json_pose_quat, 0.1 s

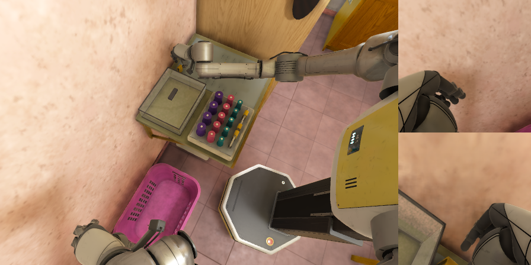R 740 -397 87, 12 -19 -97, 96 -24 16, 15, tips 15 29 134, 17 73 135, 7 47 80, -11 44 71. L 580 345 380, 0 0 -100, -100 0 0, 104, tips 9 10 133, 25 -112 135, 6 -113 135, -11 -113 131. Base. Camera 426 245 950, 10 -36 -93, -93 -35 3
{"right": {"position": [0.740, -0.397, 0.087], "rotation": [0.112, 0.786, 0.608, -0.009], "gripper": 0.015, "thumb": [0.015, 0.029, 0.134], "index": [0.017, 0.073, 0.135], "middle": [0.007, 0.047, 0.080], "ring": [-0.011, 0.044, 0.071]}, "left": {"position": [0.580, 0.345, 0.380], "rotation": [0.001, 0.707, -0.707, -0.001], "gripper": 0.104, "thumb": [0.009, 0.010, 0.133], "index": [0.025, -0.112, 0.135], "middle": [0.006, -0.113, 0.135], "ring": [-0.011, -0.113, 0.131]}, "base": [0.000, 0.000, 0.000]}

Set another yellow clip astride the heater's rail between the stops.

{"right": {"position": [0.750, -0.403, 0.063], "rotation": [0.123, 0.787, 0.604, -0.014], "gripper": 0.014, "index": [0.016, 0.072, 0.135], "ring": [-0.011, 0.043, 0.071]}}
